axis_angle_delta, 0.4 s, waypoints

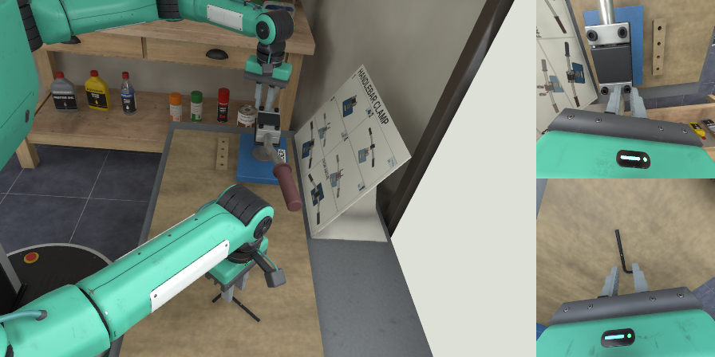R 622 -277 56, 0 0 -100, -66 -75 1, 25. L 681 220 168, 0 1 -100, -95 30 1, 18. Base. Camera 588 -690 699, 11 75 -65, 99 -4 13

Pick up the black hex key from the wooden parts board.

right position: 0.5 0.5 -2.8; rotation: -0.02 0.29 -0.96 0.5
left position: -0.2 0.1 3.2; rotation: 0.20 -0.98 0.02 0.8; gripper: 2.0
base: 0.0 0.0 0.0
